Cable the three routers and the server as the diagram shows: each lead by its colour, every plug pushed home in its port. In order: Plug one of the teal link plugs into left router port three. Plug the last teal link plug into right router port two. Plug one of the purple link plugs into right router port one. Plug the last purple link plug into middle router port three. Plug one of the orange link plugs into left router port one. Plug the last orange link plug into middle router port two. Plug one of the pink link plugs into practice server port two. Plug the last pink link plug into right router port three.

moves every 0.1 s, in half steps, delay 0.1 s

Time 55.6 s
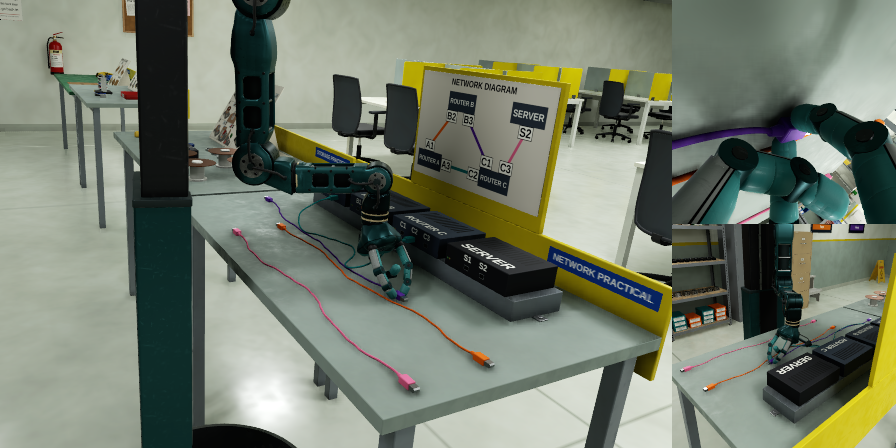C518 R538622531534574442537433436023t500529606i513507655m486508656e460565560

R494470532501468502500
R492476539501464502500
R493478542500460500500
R494482544500460500500
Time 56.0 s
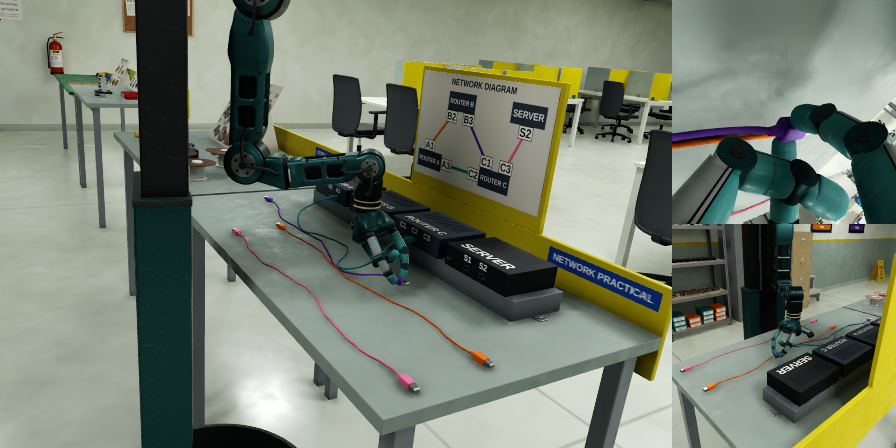C518 R538616537545575451551434445024t500530606i513507655m486508656e455565561

R496482544500460500500
R496482544501460502500
R493482542501460502500
R493484542500460500500
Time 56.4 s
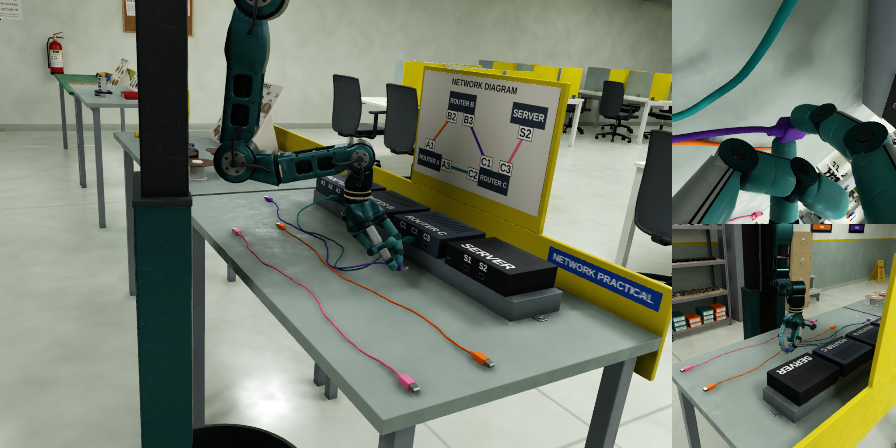C518 R537612547557575466565434462023t500529606i513507655m486508656e450564560

R495484542502460499500
R494484544501460502500
R494484544501460502500
R493484542500460500500
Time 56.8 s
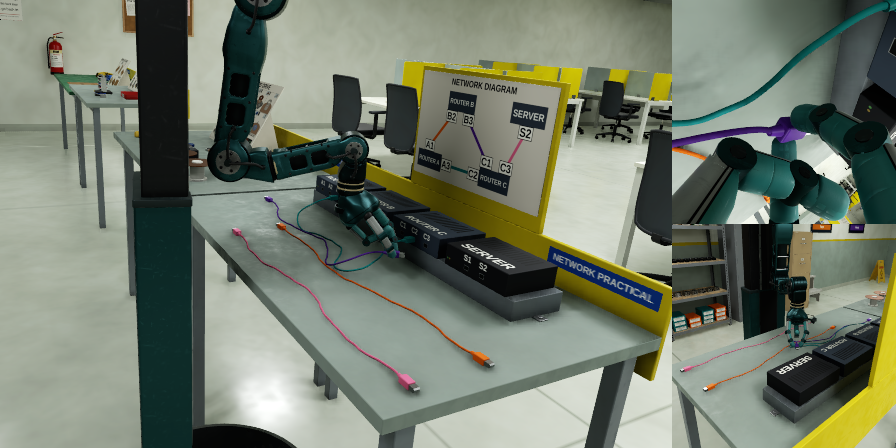C518 R536609556564575484573434481023t500529606i513507655m486508656e447564560

R495484542500460500500
R493484542500460500500
R491484543500460500500
R490486541502462499500
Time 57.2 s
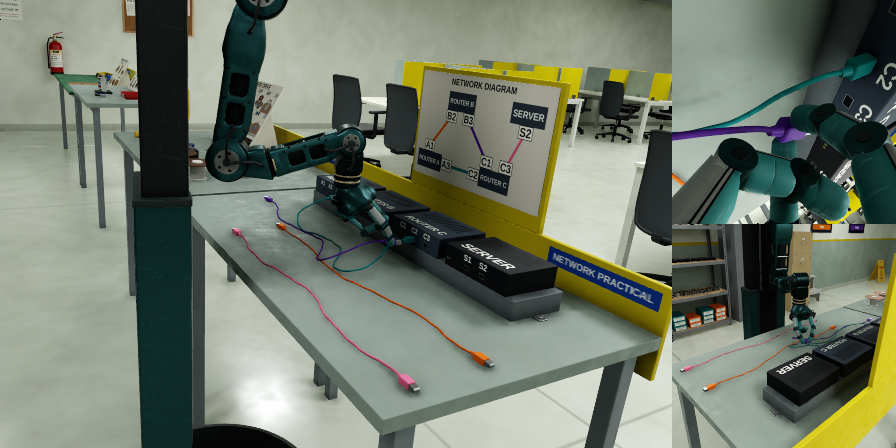C518 R534606566565576503576435503023t500530606i513507655m486508656e445564559

R492488540502462499500
R498494539500464500500
R503500535500470500500
R507506527502476499500
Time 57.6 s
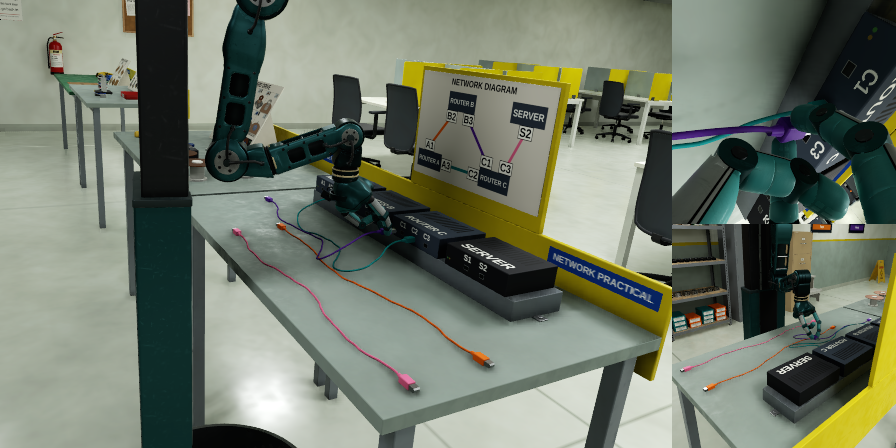C518 R533603574563575520572434523023t500529606i513507655m486508656e446564558

R509510520501482497500
R508506512
hold
R500500500
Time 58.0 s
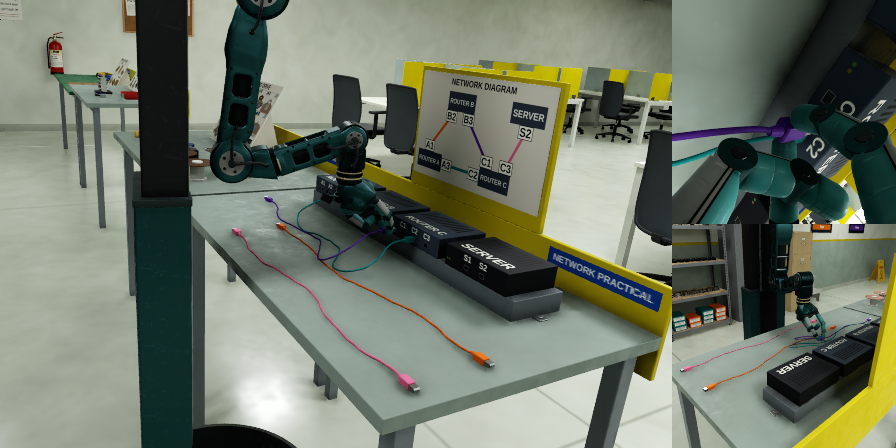C518 R534605579560575529568434532024t500530606i513507655m486508656e448564558

hold
hold
R503512514499500503500
R508524529
